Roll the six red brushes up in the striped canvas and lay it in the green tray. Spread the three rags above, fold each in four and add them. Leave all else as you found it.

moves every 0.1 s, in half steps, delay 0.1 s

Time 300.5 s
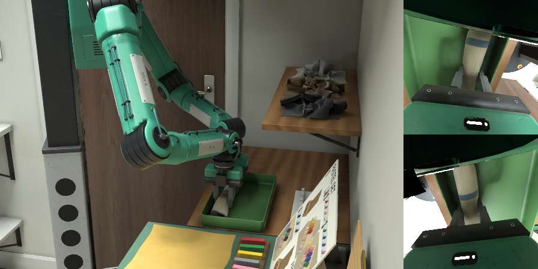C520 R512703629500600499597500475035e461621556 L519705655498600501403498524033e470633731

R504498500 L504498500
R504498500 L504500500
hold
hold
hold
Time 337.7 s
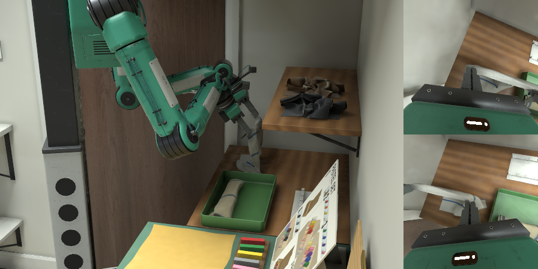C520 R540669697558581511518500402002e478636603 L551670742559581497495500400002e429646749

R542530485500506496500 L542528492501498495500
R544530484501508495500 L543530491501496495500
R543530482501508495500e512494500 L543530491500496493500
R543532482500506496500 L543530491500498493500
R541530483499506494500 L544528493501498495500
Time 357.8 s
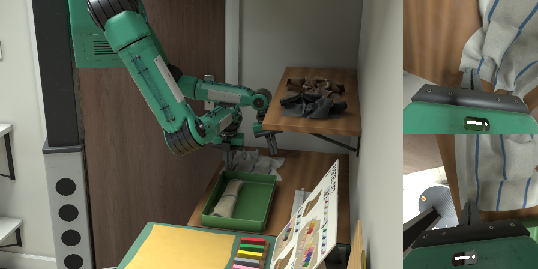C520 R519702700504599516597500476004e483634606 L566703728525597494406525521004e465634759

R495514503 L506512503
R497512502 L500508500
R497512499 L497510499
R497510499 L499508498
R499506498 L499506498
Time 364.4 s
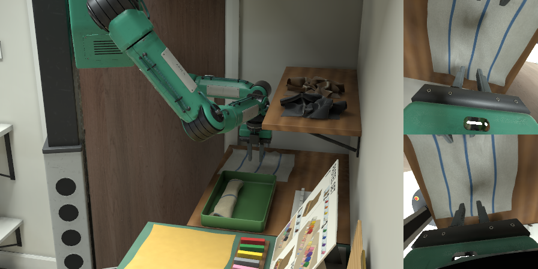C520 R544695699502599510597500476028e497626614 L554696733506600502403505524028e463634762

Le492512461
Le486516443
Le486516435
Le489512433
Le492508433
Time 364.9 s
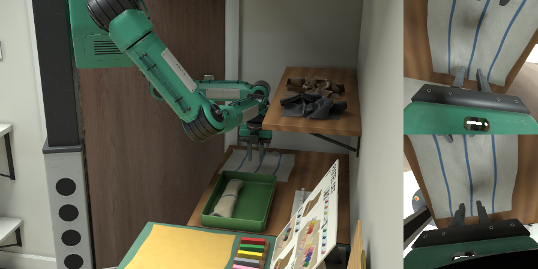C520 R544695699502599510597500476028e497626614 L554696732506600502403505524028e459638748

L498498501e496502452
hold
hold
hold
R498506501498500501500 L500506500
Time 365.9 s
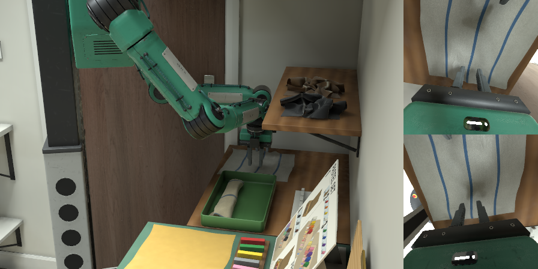C520 R544701699500600503597500476028e497626619 L554702733502600501403502524028e461638743

R497522499494500501500 L498524501499500503500
R497514499 L500514500
R498510497 L498508501
R497510499 L497508499
R497508499 L497508499
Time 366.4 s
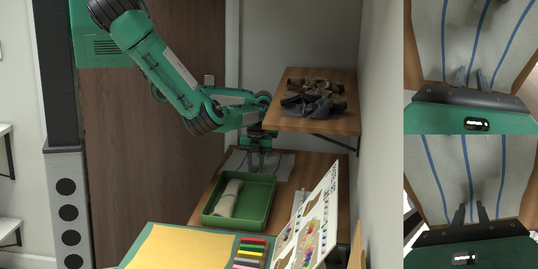C520 R544706699500600500597500476028e497626623 L554707734501600500403500524028e462637743

R500504500 L499506498
hold
hold
R497502499
hold
L497502499
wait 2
R499502498500500500492 L497504499500498500492
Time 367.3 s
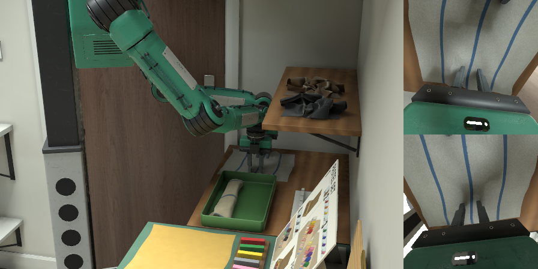C520 R544706699500600500597500476028e497626623 L554707733500600500403500524029e463637742

hold
R497502499500500500492 L500502500500500500492
hold
R497502499500500500493 L497502499500500500495
L497502499
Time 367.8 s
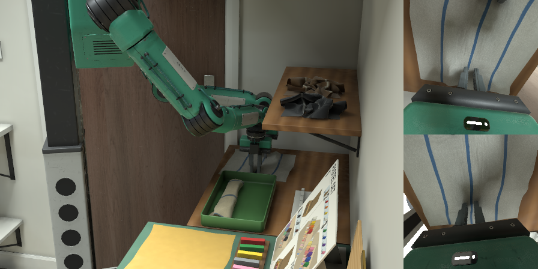C520 R544706699500600500597500476009e497626623 L554708733500600501403500524007e463637742

R497502499500500500497 L497502499500500500497
hold
R499502498500500500497
hold
hold
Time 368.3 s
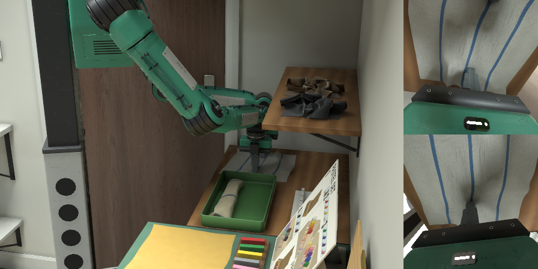C520 R544706699500600500597500476000e497626623 L554708733500600501403500524000e463637742

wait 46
R499496498 L497496499
R499490498 L497492499
R497486499 L497486499
R497484499 L497484499
L497488499
hold
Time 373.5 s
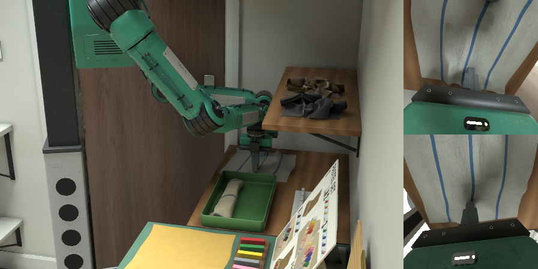C520 R544704699500600500597500476000e497626622 L554705733500600501403500524000e462637743

hold
hold
R500498500500500500540 L498498501499500498540
R497498499500500500540 L498498501499500498540
R497498499500500500540 L497498499500500500540
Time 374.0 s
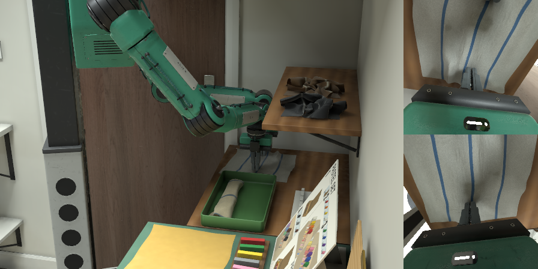C520 R544704699500600500597500476025e497626622 L554705734501600500403500524025e462637743

R497498499500500500525 L499498498500500500525
hold
hold
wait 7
R499500498 L502498499
L505500497
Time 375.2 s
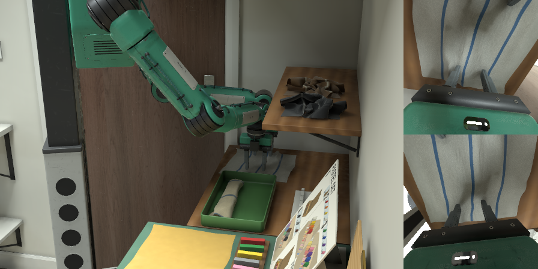C520 R544704699500600500597500476050e497626622 L554705733500600500403500524050e462637743

R502502499 L511500496501500502500
R502504499 L513502495
R502504499 L511504496
R499506498 L508506498
R497508499 L502508499
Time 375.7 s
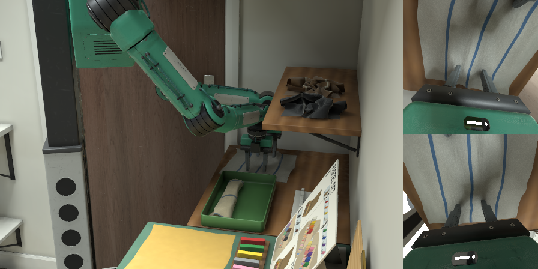C520 R545705699500600500597500476050e497626623 L557707733499600500403499524050e467635742

R497508499 L500506500
R497506499 L497506499
L498504501
hold
hold
R497504499500500500497 L498504501500500500497
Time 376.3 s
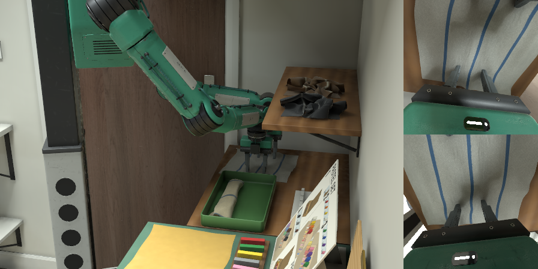C520 R545706699500600500597500476050e497626623 L558708733499600501403499524050e467634742

hold
R497504499500500500497 L497504499500500500497
hold
R499504498500500500497 L497504499500500500497
hold
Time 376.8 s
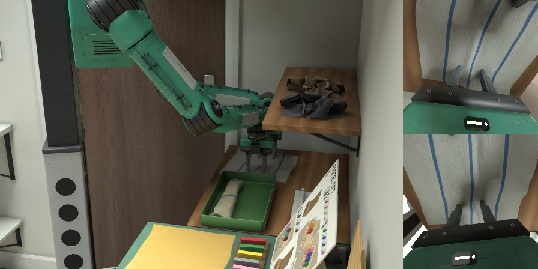C520 R545706699500600500597500476042e497626623 L558708732499600501403499524042e468634742

R499504498500500500497 L497504499500500500497
hold
R497504499500502500497 L498504501500500500497
hold
R497504499500500500497 L497504502500500500497
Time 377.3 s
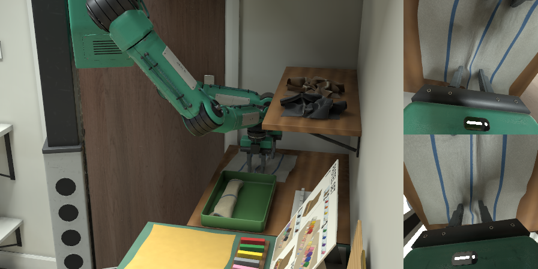C520 R545706699500600500597500476036e497626623 L558708732499600501403499524037e468634742

hold
R497504499500500500497 L496504500500500500497
hold
R497504499500500500497 L498504501500500500497
hold
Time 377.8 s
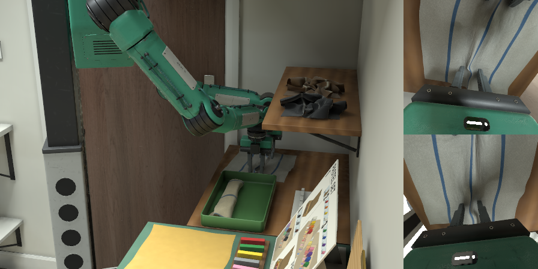C520 R545706699500600500597500476029e497626623 L558708732499600500403499524029e468634742

R499506498500500500497 L498504501500500500497
hold
R499504498498500501497 L497504499500500500497
hold
R496506498500500500497 L497504499500500500497
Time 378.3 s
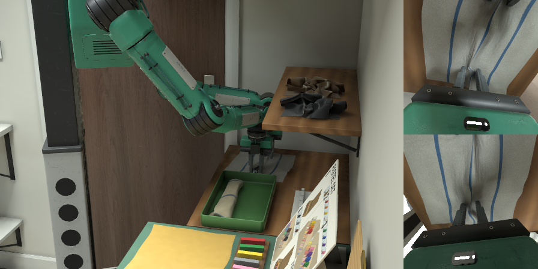C520 R545706699500600500597500476023e497626624 L558708732499600500403499524024e468634742

hold
R496504498500500500497 L496504500500500500497
hold
R496506498500500500497 L497504502500500500497
hold
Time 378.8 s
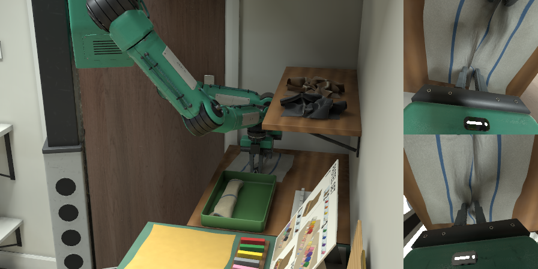C520 R545706699500600500597500476016e497626623 L558708732499600500403499524017e467634742

R496504498500500500497 L498504501500500500497
hold
R499506498498500501497 L498504501500500500497
hold
R499504498500500500497 L498504501500500500497
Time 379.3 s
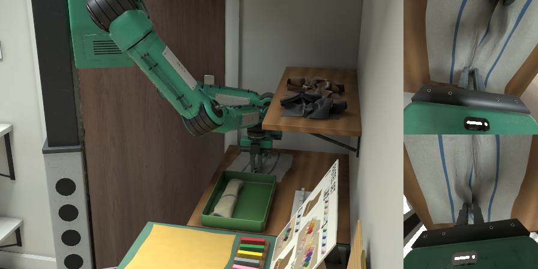C520 R545706699500600500597500476012e497626624 L558708732499600500403499524013e468634742

hold
R496506498500500500497 L496504500502500499497
hold
hold
L498504501
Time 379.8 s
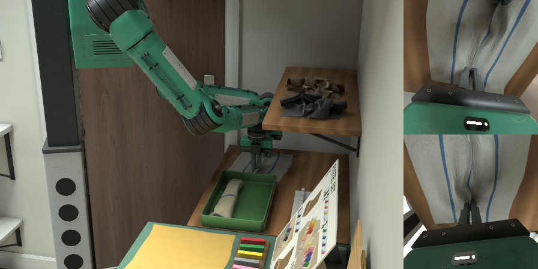C520 R545706699500600500597500476006e497626623 L558708732500600501403500524010e467635742

hold
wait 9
R496502498500502500492 L497500502499500498496
R496498498 L497496502
R498490497499500498500 L497490502498498497500
R499484498498500497500 L496484500500498496497
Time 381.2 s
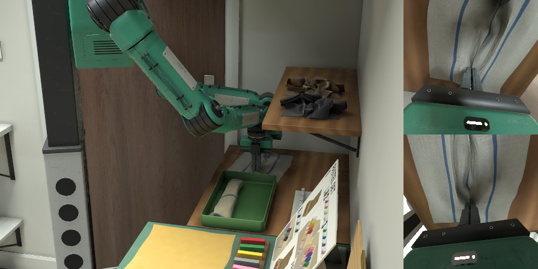C520 R545706699500600500597500476002e497626623 L558707733500600500403500524003e466635742

R497480499498500497500 L493480500500500496500
R497480499500500496500 L493478500499502494500
R499474498499500489500 L496472500496500489500
R501468497495500482500 L496468500496500484500e467514498
R502464499494500481500 L496464500495500480500
